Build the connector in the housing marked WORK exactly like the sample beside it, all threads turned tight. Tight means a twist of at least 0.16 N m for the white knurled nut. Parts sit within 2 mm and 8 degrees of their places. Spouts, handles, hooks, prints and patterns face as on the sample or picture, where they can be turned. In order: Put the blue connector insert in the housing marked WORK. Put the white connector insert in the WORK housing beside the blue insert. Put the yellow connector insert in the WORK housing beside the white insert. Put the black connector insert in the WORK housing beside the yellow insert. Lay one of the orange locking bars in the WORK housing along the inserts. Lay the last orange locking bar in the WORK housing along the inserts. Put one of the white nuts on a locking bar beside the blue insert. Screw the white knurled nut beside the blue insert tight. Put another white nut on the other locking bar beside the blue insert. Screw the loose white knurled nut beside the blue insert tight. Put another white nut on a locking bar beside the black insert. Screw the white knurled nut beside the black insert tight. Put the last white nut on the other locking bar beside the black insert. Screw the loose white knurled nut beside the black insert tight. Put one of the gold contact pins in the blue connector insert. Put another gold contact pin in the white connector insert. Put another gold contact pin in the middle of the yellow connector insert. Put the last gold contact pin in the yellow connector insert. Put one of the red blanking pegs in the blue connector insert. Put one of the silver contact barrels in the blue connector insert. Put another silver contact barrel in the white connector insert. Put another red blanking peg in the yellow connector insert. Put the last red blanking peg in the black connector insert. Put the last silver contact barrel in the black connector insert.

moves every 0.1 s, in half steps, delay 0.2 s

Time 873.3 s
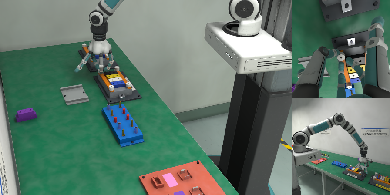C532 R453704634500600500577500436028t500478647i605466636m513518647r487518647l388463630e522569615

hold
hold
R502498499501504502500t500501500i508497493m499499500r500499500l499500499
R500498500501508502500t500505500m497497500r502496500
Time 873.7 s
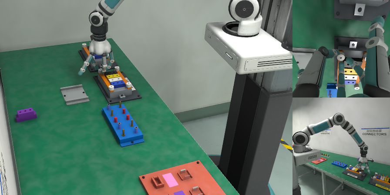C532 R453704634500600500588500452028t500478647i605466636m513518647r487518647l388463630e522569615

R501498502500512500500m497496500r503495500
R503500500498522501500t500505500m497496500
R502500499498544501500m497495500r504495500
R502498499500566500500t500503499m499498499r501498499
